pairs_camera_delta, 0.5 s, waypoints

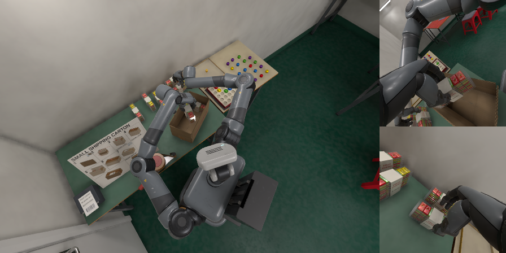R -78 -315 1288, 2 40 92, -66 -68 31, 53, tips 17 11 124, 27 81 125, 6 81 125, -13 41 66. L -11 -106 1023, 2 40 92, -92 38 -14, 32, tips 17 -23 123, 26 -71 125, 6 -72 124, -14 -42 56. Base. Camera 1968, -2 -40 -92

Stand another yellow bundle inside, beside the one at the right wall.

R: position x=+2 y=+11 z=+34 grip=-1 thumb thumb_x=+0 thumb_y=+0 thumb_z=+0 index index_x=+0 index_y=+0 index_z=+1 middle middle_x=+0 middle_y=+0 middle_z=+0 ring ring_x=+0 ring_y=+0 ring_z=+0 | L: position x=+5 y=+24 z=+77 rotation rx=+0.0 ry=+1.0 rz=+2.3 grip=-15 thumb thumb_x=+1 thumb_y=-17 thumb_z=-4 index index_x=-1 index_y=+10 index_z=-2 middle middle_x=+0 middle_y=+7 middle_z=-2 ring ring_x=+0 ring_y=+0 ring_z=+0 | base forward=+0 left=+0 turn_left=+0.0
